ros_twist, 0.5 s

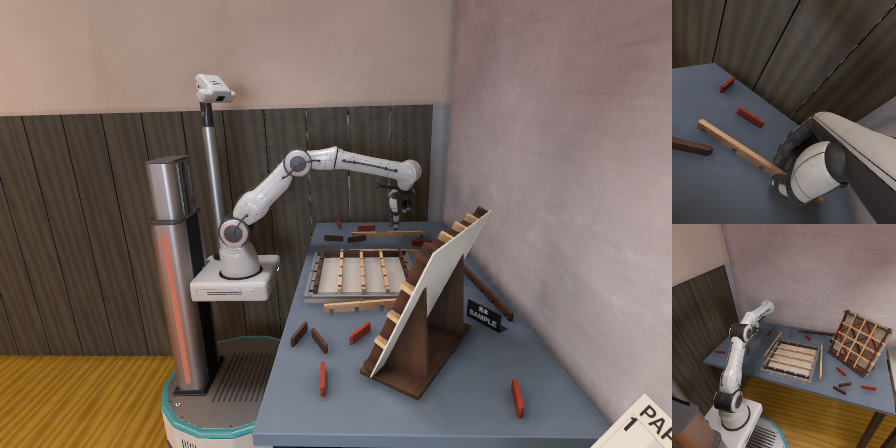R 693 199 69, -1 6 -100, -2 100 7, 13, tips 21 49 177, 34 84 178, 9 84 178, -14 57 94, -30 55 84. Base. Camera 504 -1375 554, -4 96 -29, 100 3 -3

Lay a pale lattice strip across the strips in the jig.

twist: {linear: {x: 0.017, y: 0.034, z: -0.016}, angular: {x: -0.01, y: 0.00, z: -0.01}}
gripper: {position: 0.013}
thumb: {thumb_x: 0.000, thumb_y: 0.000, thumb_z: 0.000}
index: {index_x: 0.000, index_y: 0.000, index_z: 0.000}
middle: {middle_x: 0.000, middle_y: 0.000, middle_z: 0.000}
ring: {ring_x: 0.000, ring_y: 0.000, ring_z: 0.000}
little: {little_x: 0.000, little_y: 0.000, little_z: 0.000}
cmd_vel: {linear: {x: 0.000, y: 0.000}, angular: {z: 0.000}}
